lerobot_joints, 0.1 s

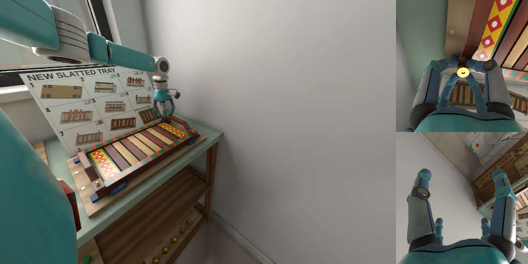R joints 93 30 -51 85 94 -113 -14, 444 -61 394, 0 0 -100, 0 100 0, 126, tips 0 -73 123, 72 0 123, 0 72 123, -72 0 123. L joints 44 64 -51 54 -97 76 -128, 478 577 60, -2 -2 -100, -55 -83 2, 26, tips 0 22 123, 21 0 123, 0 -18 123, -19 0 123. Torso joints 534. Base. Head 42 32. Camera 143 60 330, 63 57 -53, 67 -74 0
{"right_j1.pos": 92.6, "right_j2.pos": 29.7, "right_j3.pos": -51.1, "right_j4.pos": 85.0, "right_j5.pos": 94.3, "right_j6.pos": -112.9, "right_j7.pos": -14.2, "right_grip.pos": 100, "right_thumb_x.pos": 0.0, "right_thumb_y.pos": -72.6, "right_thumb_z.pos": 123.2, "right_index_x.pos": 72.4, "right_index_y.pos": 0.0, "right_index_z.pos": 123.3, "right_middle_x.pos": 0.0, "right_middle_y.pos": 72.4, "right_middle_z.pos": 123.3, "right_ring_x.pos": -72.4, "right_ring_y.pos": 0.0, "right_ring_z.pos": 123.3, "left_j1.pos": 43.7, "left_j2.pos": 64.1, "left_j3.pos": -50.6, "left_j4.pos": 54.1, "left_j5.pos": -96.9, "left_j6.pos": 76.0, "left_j7.pos": -128.3, "left_grip.pos": 21, "left_thumb_x.pos": 0.0, "left_thumb_y.pos": 21.6, "left_thumb_z.pos": 123.4, "left_index_x.pos": 20.8, "left_index_y.pos": 0.0, "left_index_z.pos": 123.3, "left_middle_x.pos": 0.0, "left_middle_y.pos": -17.7, "left_middle_z.pos": 122.6, "left_ring_x.pos": -19.3, "left_ring_y.pos": 0.0, "left_ring_z.pos": 123.3, "t1.pos": 533.9, "forward.pos": 0.0, "left.pos": 0.0, "turn_left.pos": 0.0, "pan.pos": 41.9, "tilt.pos": 31.9}

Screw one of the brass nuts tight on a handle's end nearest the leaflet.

{"right_j1.pos": 92.6, "right_j2.pos": 29.8, "right_j3.pos": -51.1, "right_j4.pos": 85.0, "right_j5.pos": 94.3, "right_j6.pos": -112.9, "right_j7.pos": -14.2, "right_grip.pos": 100, "right_thumb_x.pos": 0.0, "right_thumb_y.pos": -72.5, "right_thumb_z.pos": 123.2, "right_index_x.pos": 72.3, "right_index_y.pos": 0.0, "right_index_z.pos": 123.3, "right_middle_x.pos": 0.0, "right_middle_y.pos": 72.3, "right_middle_z.pos": 123.3, "right_ring_x.pos": -72.3, "right_ring_y.pos": 0.0, "right_ring_z.pos": 123.3, "left_j1.pos": 41.9, "left_j2.pos": 64.2, "left_j3.pos": -47.7, "left_j4.pos": 55.5, "left_j5.pos": -98.4, "left_j6.pos": 76.2, "left_j7.pos": -98.8, "left_grip.pos": 21, "left_thumb_x.pos": 0.0, "left_thumb_y.pos": 20.7, "left_thumb_z.pos": 122.4, "left_index_x.pos": 20.9, "left_index_y.pos": 0.0, "left_index_z.pos": 123.3, "left_middle_x.pos": 0.0, "left_middle_y.pos": -18.6, "left_middle_z.pos": 122.6, "left_ring_x.pos": -19.0, "left_ring_y.pos": 0.0, "left_ring_z.pos": 123.0, "t1.pos": 534.0, "forward.pos": 0.1, "left.pos": 0.0, "turn_left.pos": 0.0, "pan.pos": 41.8, "tilt.pos": 31.9}
